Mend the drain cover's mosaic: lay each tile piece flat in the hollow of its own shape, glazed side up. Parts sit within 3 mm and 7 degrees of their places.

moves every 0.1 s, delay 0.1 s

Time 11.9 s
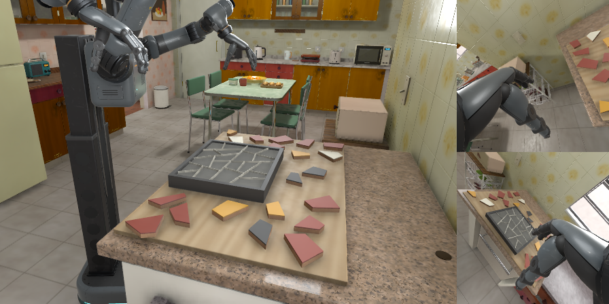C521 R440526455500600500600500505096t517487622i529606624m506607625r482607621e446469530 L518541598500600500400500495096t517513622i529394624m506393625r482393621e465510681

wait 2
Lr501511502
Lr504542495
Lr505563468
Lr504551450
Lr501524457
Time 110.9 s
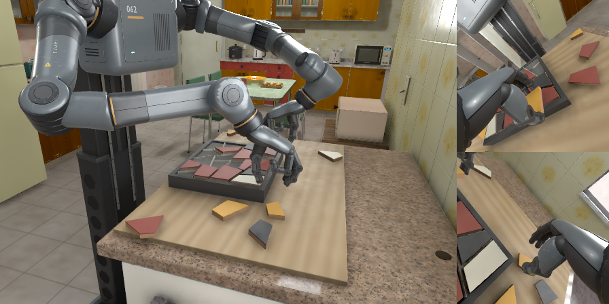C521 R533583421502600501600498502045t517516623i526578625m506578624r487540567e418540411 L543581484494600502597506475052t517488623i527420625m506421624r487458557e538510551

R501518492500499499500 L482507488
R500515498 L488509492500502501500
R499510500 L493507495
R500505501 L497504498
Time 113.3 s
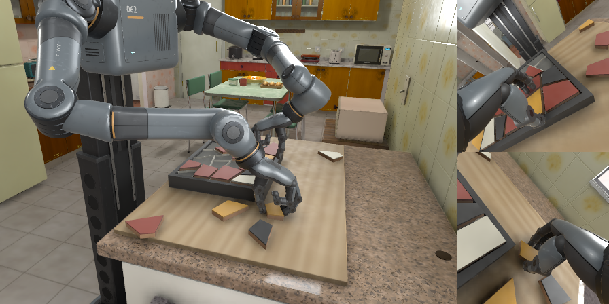C521 R534598416503600501600497505033t517520623i525568625m506570625r487540567e419543413 L535588477493600504596508472064t516494624i527413625m506413625r487459561e535515544

R500499500t501515498i500495499m500493498 L500499500r500500504
R500495500t501513498r500500497 L500496501r500500503
R500490500i499493498m500493498r500500497 L501491502500499500500r500500502
R500483500r500500497 L502487505500497500500
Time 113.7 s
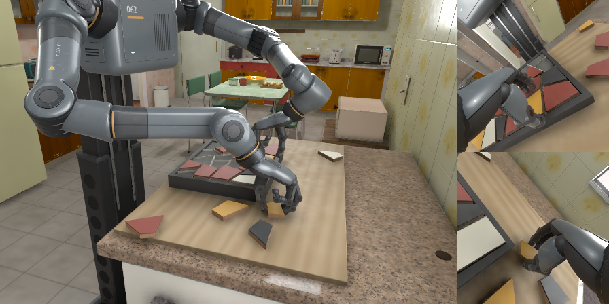C521 R534596416503600501600497505030t517523623i526569625m506569624r487540563e419543413 L535587478493600504596508472065t516494623i527413624m506413625r487460566e536515544

R500477501r500500497 L503485511500494500500t500502500i500497500m500497500e506490517
R499474504r500500497 L506488520500489499500t500507500i501492500m500493500e507489529
R497474508500501500500 L509493527500485498500m500493500
R492478517500504499500r500501498 L510497534499482498500
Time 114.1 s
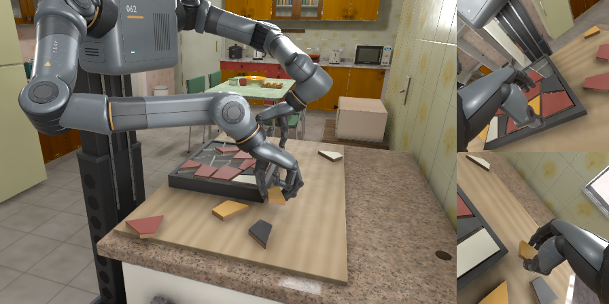C521 R534587417503600501600497504029t517523624i525568624m506569624r487540559e418540411 L537581484494600503598507484074t516498624i528408625m506408625r487460566e538511552

R488484527500507498500 L511499538499479499500
R482492538500509497500 L512499539500478499500
R479497546500510497500r500501499 L512500539500478498500e492486548
R477500549500511496500 L511501538500479498500e490484544
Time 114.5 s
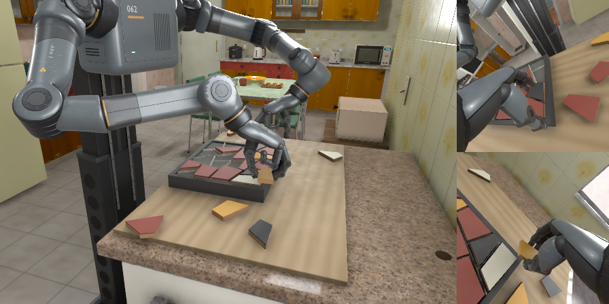C521 R527581432507600500599493491029t517523624i525568624m506569624r487541558e411546416 L543581502496600500598504520080t516501623i528405625m506405625r487460566e537506579

R477501550500512496500 L510504536501481498500
R477501550500512496500 L509509528501484498500
R478501548499511496500 L507515521500488499500
R480504542499510497500 L504519513500493500500
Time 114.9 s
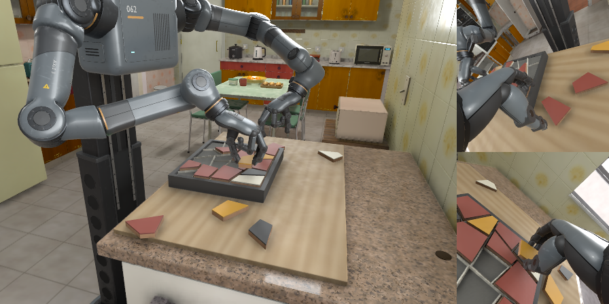C521 R518581452513599499596487475029t517523624i525568624m506569624r487542557e405554426 L547584514499600500591501542080t516501623i528405625m506405625r487460566e533502591

R484506534499509497500 L502519506500496500500
R489508524499506498500 L501515501
R493508514500503499500 L500511499
R497505506500501500500
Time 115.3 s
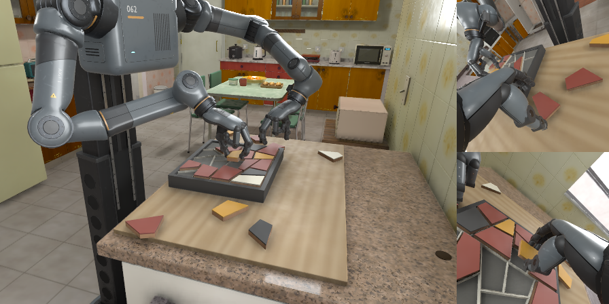C521 R512583465517599496592483464029t517523624i525568624m506569624r487542557e401560438 L548591516499600500588501547080t516501623i528405625m506405625r487460566e531505593

hold
hold
hold
hold
L500500500e495512504
